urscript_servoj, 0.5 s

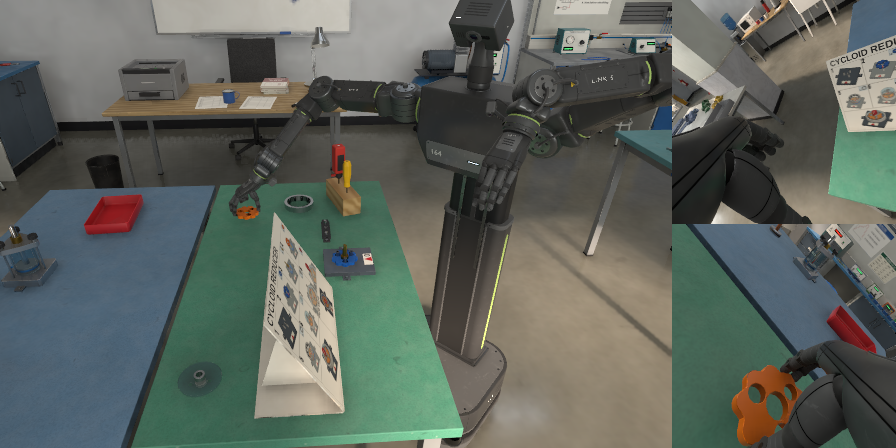R joints 74 88 -116 81 50 -19 64, 404 -625 68, 0 -1 -100, 85 -53 1, 71, tips 13 0 105, 20 83 106, 5 84 105, -8 35 47, -18 35 43. L joints -14 128 33 119 100 -58 53, 472 246 457, 0 0 -100, -100 0 0, 81, tips 13 10 103, 18 -89 104, 3 -90 105, -11 -90 102, -24 -88 86. Torso joints 799. Base. Camera 1252 539 854, -64 -57 -51, -66 75 0
servoj([1.2874, 1.5376, -2.0246, 1.4176, 0.8663, -0.3343, 1.1184]) # right
rq_move(30) # right
set_thumb([0.013, 0.000, 0.105]) # right
set_index([0.020, 0.083, 0.106]) # right
set_middle([0.005, 0.084, 0.105]) # right
set_ring([-0.008, 0.035, 0.047]) # right
set_little([-0.018, 0.035, 0.043]) # right
servoj([-0.2528, 2.2405, 0.5755, 2.0777, 1.7477, -1.0141, 0.9218]) # left
rq_move(0) # left
set_thumb([0.013, 0.010, 0.103]) # left
set_index([0.018, -0.089, 0.104]) # left
set_middle([0.003, -0.090, 0.105]) # left
set_ring([-0.011, -0.090, 0.102]) # left
set_little([-0.024, -0.088, 0.086]) # left
set_torso([0.799])
set_base([0.000, 0.000, 0.0000])

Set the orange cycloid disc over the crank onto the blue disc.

servoj([1.2653, 1.6858, -1.9296, 1.7632, 0.9879, -0.3130, 0.6472]) # right
rq_move(76) # right
set_thumb([0.013, 0.010, 0.106]) # right
set_index([0.019, 0.078, 0.106]) # right
set_middle([0.005, 0.080, 0.106]) # right
set_ring([-0.009, 0.035, 0.047]) # right
set_little([-0.018, 0.034, 0.043]) # right
servoj([-0.2531, 2.2405, 0.5754, 2.0774, 1.7468, -1.0133, 0.9220]) # left
set_base([0.000, 0.000, 0.0003])
